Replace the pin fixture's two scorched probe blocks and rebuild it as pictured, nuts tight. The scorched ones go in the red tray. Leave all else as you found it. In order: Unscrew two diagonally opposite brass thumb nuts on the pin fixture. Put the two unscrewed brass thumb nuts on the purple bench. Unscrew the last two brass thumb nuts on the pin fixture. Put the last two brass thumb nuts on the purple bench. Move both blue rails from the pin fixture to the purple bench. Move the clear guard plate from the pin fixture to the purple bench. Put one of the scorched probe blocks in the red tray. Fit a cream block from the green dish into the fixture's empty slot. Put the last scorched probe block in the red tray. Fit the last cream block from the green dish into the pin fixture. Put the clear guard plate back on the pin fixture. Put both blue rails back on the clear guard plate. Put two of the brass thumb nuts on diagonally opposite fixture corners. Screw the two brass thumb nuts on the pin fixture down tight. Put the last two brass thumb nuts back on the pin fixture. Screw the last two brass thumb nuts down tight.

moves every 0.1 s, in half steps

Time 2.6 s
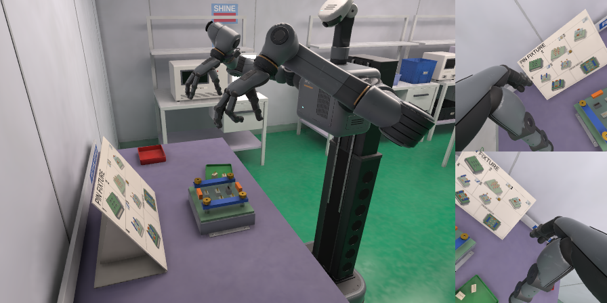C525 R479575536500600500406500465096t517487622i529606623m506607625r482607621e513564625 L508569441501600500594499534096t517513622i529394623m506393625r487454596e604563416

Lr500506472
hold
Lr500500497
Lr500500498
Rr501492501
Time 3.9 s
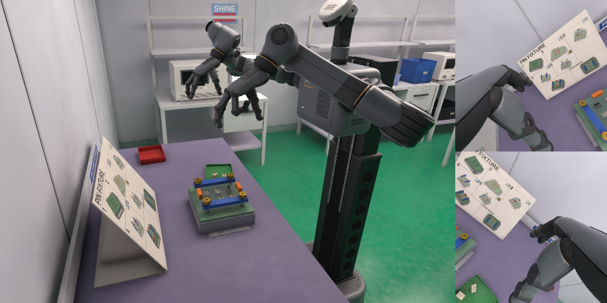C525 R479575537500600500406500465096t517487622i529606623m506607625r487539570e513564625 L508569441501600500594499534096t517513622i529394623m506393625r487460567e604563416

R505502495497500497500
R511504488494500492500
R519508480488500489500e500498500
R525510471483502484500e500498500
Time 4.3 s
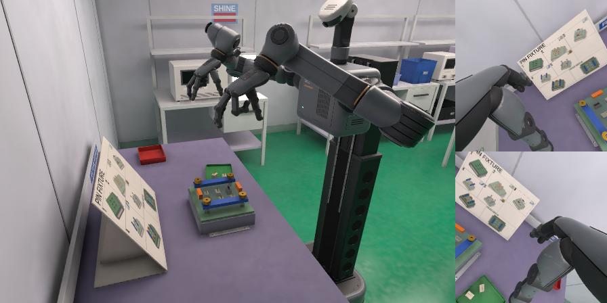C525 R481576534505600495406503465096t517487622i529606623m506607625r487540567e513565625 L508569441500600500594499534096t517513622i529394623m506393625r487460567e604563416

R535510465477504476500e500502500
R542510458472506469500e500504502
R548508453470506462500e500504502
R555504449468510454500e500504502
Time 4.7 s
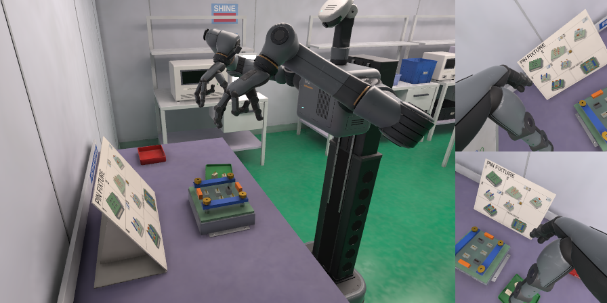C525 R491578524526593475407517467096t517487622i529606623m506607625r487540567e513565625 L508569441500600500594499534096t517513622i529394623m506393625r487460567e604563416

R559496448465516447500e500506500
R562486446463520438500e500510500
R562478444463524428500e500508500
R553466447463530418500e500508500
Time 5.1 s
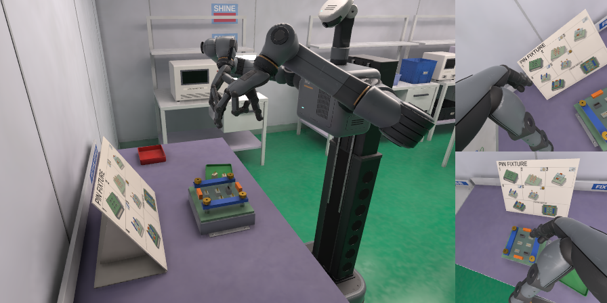C525 R505575511557563447418550471096t517487622i529606623m506607625r487540567e513567625 L508569441501600500594499534096t517513622i529394623m506393625r487460567e604563416

R542454450468534408500e502510502
R525448452472538399500e500510500
R504444456476542392500e502510502
R480446461482546383500e503514505
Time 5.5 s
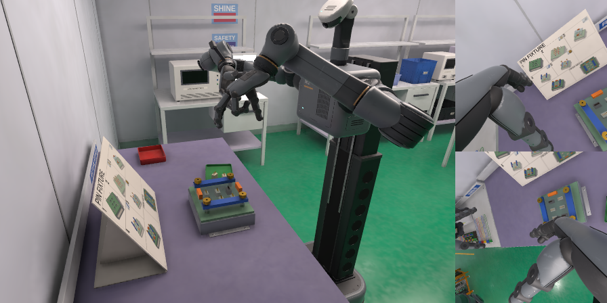C525 R511561499562501421464589473096t517487622i529606623m506607625r487540567e513568625 L508569441501600500594499534096t517513622i529394623m506393625r487460567e604563416

R455452465486548374500e500514498
R431468472492550367500e502516500
R414482474495552361500e502510502
R407494477495550359500e498506498
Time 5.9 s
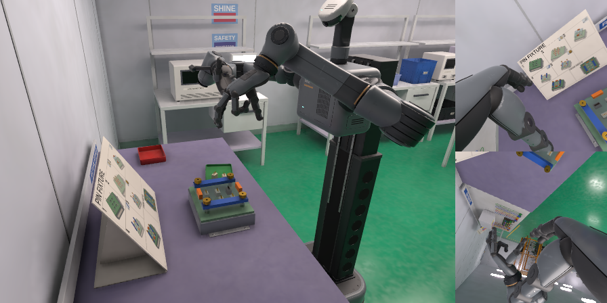C525 R496552492504458409545582464096t517487622i529606623m506607625r487540567e513570625 L508569441500600500594499534096t517513622i529394623m506393625r487460567e604563416

R410500473496550355500e495498493
R429506471499548362500
R451518472500546373500
R468528476501544377500
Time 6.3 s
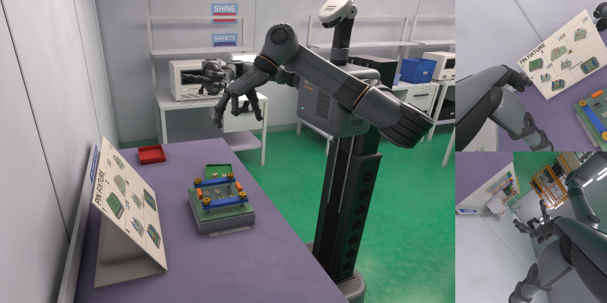C525 R477554486440489421579509439096t517487622i529606623m506607625r487540567e511569622 L508569441501600500594499534096t517513622i529394623m506393625r487460567e604563416

R484544482503544382500
R496558489505544388500
R507570497508544393500
R513576505510546402500e493478484 Le500502500
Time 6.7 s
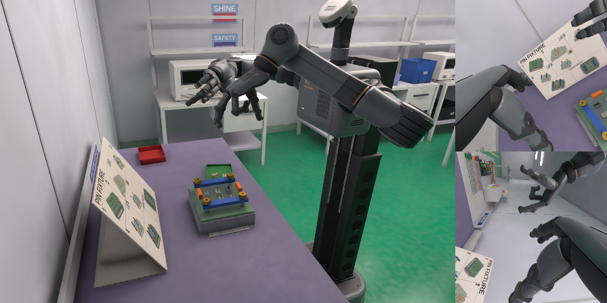C525 R475568484435550444537457418096t517487622i529606623m506607625r487540567e509565618 L508569441501600500594499534096t517513622i529394623m506393625r487460567e604563416

R518576512512548412500e493480484
R518572519514550423500e494484482 Le506490501
R515566522515550434500
R511558525517548444500
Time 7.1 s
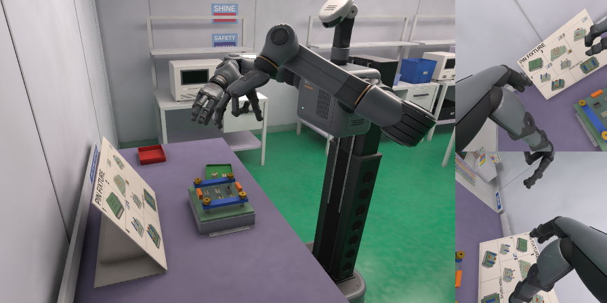C525 R479586488462587470477459411096t517487622i529606623m506607625r487540567e508562614 L508569441501600500594499534096t517513622i529394623m506393625r487460567e604562416

R507544524517544455500
R509540525515540462500
R509534525515536469500
R509526523514530474500
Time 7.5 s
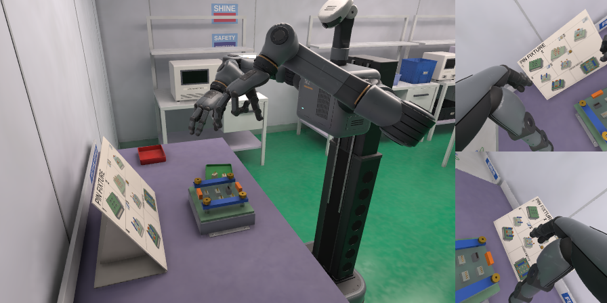C525 R482596494485598489441482421096t517487622i529606623m506607625r487540567e507561610 L508569441501600500594499534096t517513622i529394623m506393625r487460567e604562416

R508522520513526478500
R508518518510522484500e497506485
R507512514509518488500
R508510510506512491500
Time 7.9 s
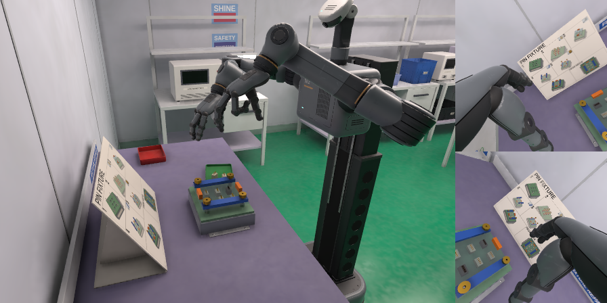C525 R484600498498600498427497432096t517487622i529606623m506607625r487540567e506562608 L508569441501600500594499534096t517513622i529394623m506393625r487460567e605562416

R505506505505506495500
R502502502
hold
hold
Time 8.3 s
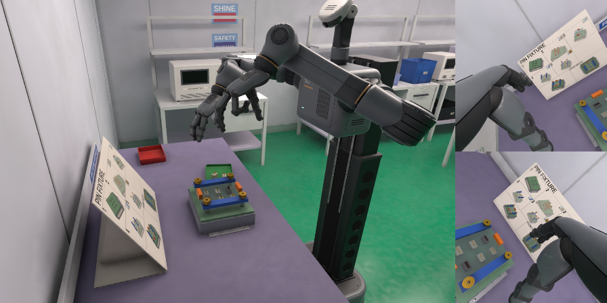C525 R485601499500600500425500434096t517487622i529606623m506607625r487540567e506562607 L508569441501600500594499534096t517513622i529394623m506393625r487460567e605562416

R493516494500504500500t500504501i500497501m500496500 L501518506500504500500t500496501i500503501m500504500
R487536487500510500500t500509502i499491501m500490500 L503540515500508500500t500491502i499509501m500509500
R478556479500514500500t500511501i499489501m500488500 L504560519500510500500t500489501i499511501m500512500
R471568473500516502500t500512501i499488500m500488500 L505576524500512500500t500488501i499512500m500512500
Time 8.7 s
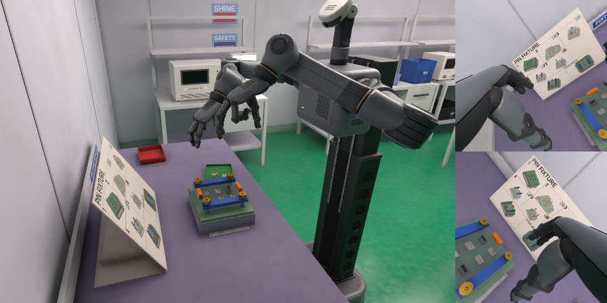C525 R482608497500600500421500439086t517495624i528597625m506598625r487540567e505565603 L508576444500600500596500530086t517505624i528403625m506401625r487460567e607564415

R468578470500518502500t500512500i499489500m500488500 L506588528500516500500t500488500i499511500m500512500
R468580468498518502500t500512500i499488500m500488500 L505592532500516500500t500488500i499512500m500512500
R472576471498516502500t500512500i499488500m500488500 L505592532500516500500t500488500i499512500m500512500
R473566475500516502500t500512500i499489500m500488500e502528464 L507594532502518500500t500488500i499511500m500512500
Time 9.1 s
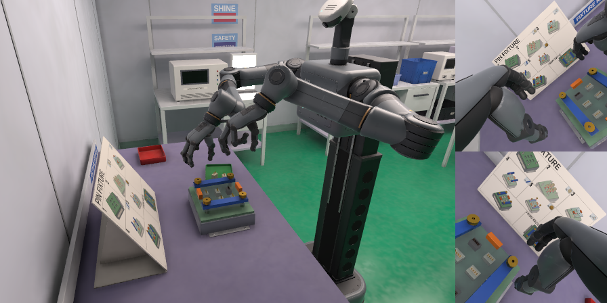C525 R475625490500600500414500450057t517510624i527583625m506584625r487540567e504575594 L509596450501600500598499518057t517490624i527417625m506416625r487460567e612571415

R480548481500512502500t500504500i500498500m500498500 L507592532502516500500t500496500i500502500m500502500
R487530487498508502500t501519497i499492499m500491498r500500498 L507594532500516500500t501481497i499508499m500509498r500500498
R495516495t500501500i500497500m500497500r500500499 L507592532500516502500t500499500i500503500m500503500r500499500
R498504500500500500500t500502500m500497500 L507590532500516502500t500498500m500503500r500500501
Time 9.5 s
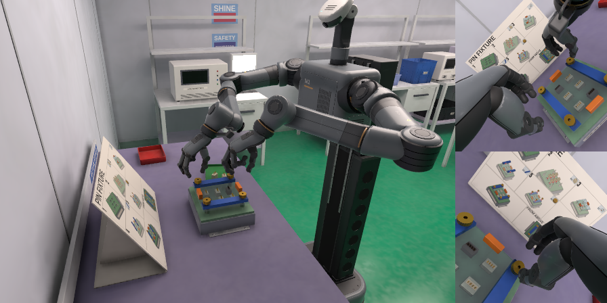C525 R472633487500600500410500456034t518524623i526574624m506574624r487540566e505578589 L511617457500600500600500506034t517476623i526426624m506426624r487460566e615580416

Rt499495501r500500501 L506582528500516500500t499505501r500500501
L505572524500512500500
L502554517500508500500
L504536511500506500500
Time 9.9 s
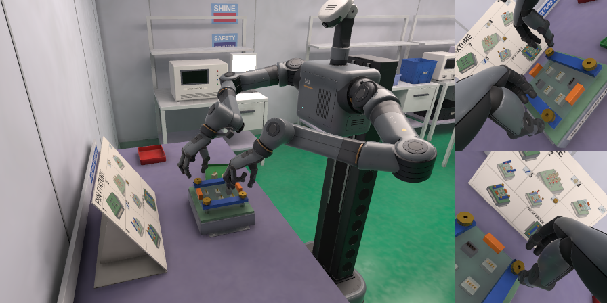C525 R471633487500600500411500455039t517519624i526575625m506575624r487540566e505578589 L512633462500600500600500496039t517481624i526425625m506425624r487460567e615588418

L503518507500504500500
hold
hold
hold
hold
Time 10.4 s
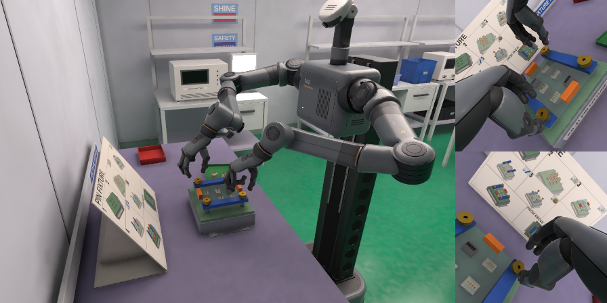C525 R471633487500600500411500455039t517519624i526575625m506575624r487540567e505578589 L512635463500600500600500494039t517481624i526425625m506425624r487460567e616589418

R506516501t500502500i500498500m500498500 L502502500500506500500t500498500i500502500m500502500
R512532503t500505500i500497500 L502504502500512500500t500495500i500503500
R510538500t500503500 L503508503500518500500t500499500i500501500
R504532499t500503500 L503510503500524500500t500498500i500502500m500502500
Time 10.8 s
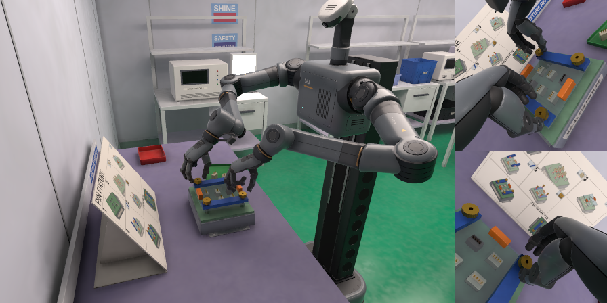C525 R473639487500600500411500455034t517522624i526572625m506573624r487540567e505581589 L513637464500600500599500483035t517478624i526427625m506427624r487460567e616588418

R502518500t501509498i500495499m500495499r500500498 L505514503502526500500t500497500i500502500m500501500
Rt500504500i500495500m500496500r500500501 L505514503502528500500t501491498i500505499m500504499r500500498
R500500500500498500500t500503500i500495500m500496500r500500501 L504516501500526500500t500500499i500501500m500501500r500501500
Rt500497501i500496501m500496501r500500501 L502516500500522500500t500502500r500500501
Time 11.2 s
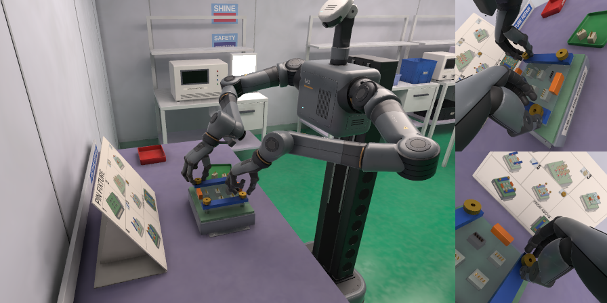C525 R473641487500600500411500455025t517527623i525567625m506569624r487540567e506582589 L513640464500600500593500464028t517474623i526430624m506429624r487460566e617585417

Rt500497500i500495500 L500516500500516500500r500500501
Ri499494500m500496500 L500510500500518500500t500502501i500499500
Ri499493500m500495500 L502506500500544498500
R502498500500498500500i500499500m500495500 L502502498498572498500t500499500i500502500m500501500
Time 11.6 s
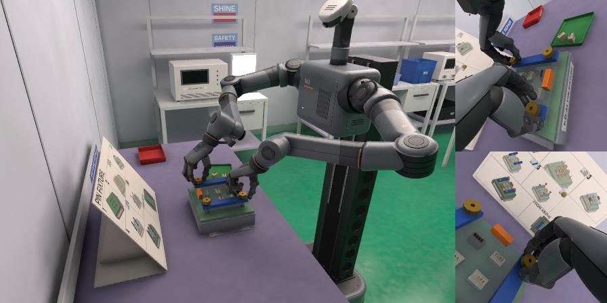C525 R473641487500600500411500454023t517524623i525563626m506564625r487540567e506582589 L514642464500600500580500440032t517477624i526429625m506429624r487460567e615584417

R502500500500466500500m500495500 L500498500500556500500t500495500i500505500m500504500
R502502502500426498500t500506499i499493498m500498499e495472540
R502500502500412498500t501514497i499489497m500495497r500500497 Lt500495500i499505500m500504500
R503498503498412498500t502522494i499485495m500492495e493456515 Lt500496500i500505500m500504500
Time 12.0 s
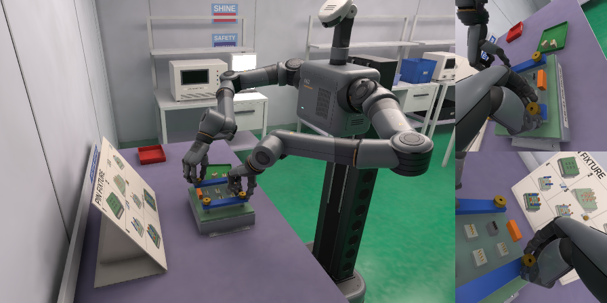C525 R473641487500600501445500416018t517527623i525562625m506561624r487540565e505578594 L513642464500600500569500428023t517473624i525435625m506433624r487460567e612582416

R502498500498432498500t501511497i499492497m500495498r500500499 Lt500501500i500505500m500504500
R500496500498466500500t500499500i500499500m500500501r500500502e497476497 Li500501500m500504501
R500496502t500497500i500502500m500501501 Lt501496499i500503499m500501500
Rt500496500i500502500m500502500 Lt501486497i499507498m500504498r500500498
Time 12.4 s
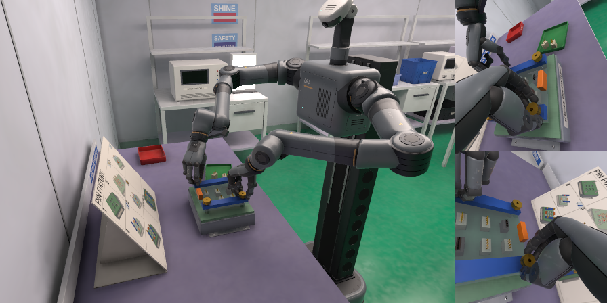C525 R473641487500600500466500406021t517525623i525564626m506562625r487540566e504572594 L513642464500600500569500428021t517473624i525437625m506436625r487460567e612582416

Rt500496500i500502500m500503500 Lt502479494i499510497m500507496r500500497
Rt500496500i500503500m500503500 Lt501484496i499508498m500506497r500500497
Rt500492500i501511499m500511500 Li499509497m500507497r500500497
Rm500511500 Lt501485496r500500497
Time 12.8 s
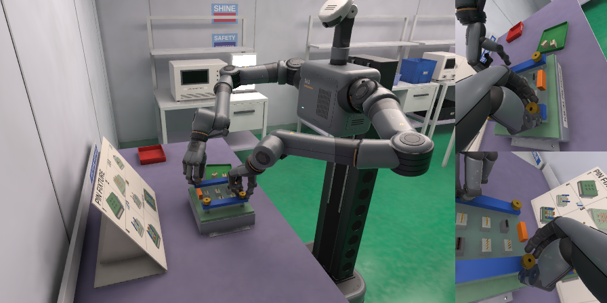C525 R473641487500600500466500406035t517519623i526571625m506570625r487540566e504572595 L514642464500600500569500428018t517471623i525438625m506436624r487460563e612582416

Rt500497501 Lt501484495r500500497
Rt500501501m500503500
Lt502483495m500508497r500500497
Lt502483495i499509497
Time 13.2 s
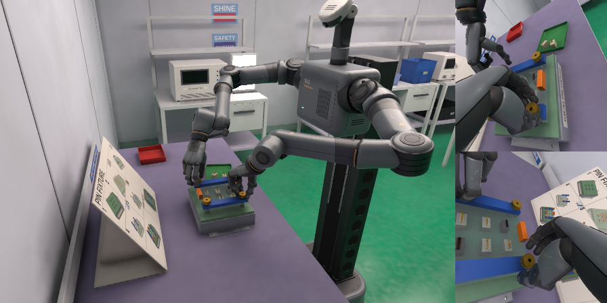C525 R473641487500600500466500406041t517518624i526576624m506575625r487540566e504572595 L514642464500600500569500428017t517471623i525438625m506436624r487460559e612582416

Ri500499500 L500500500500482500500t502482495i499510497r500499497e512506501
L500500502500444500500e533542510
R502500500500512500500 L498498502500416502500t502481494e539566517
R502500498500544500500 L498498500500406502500t502479493i499511496m500509496r500499499
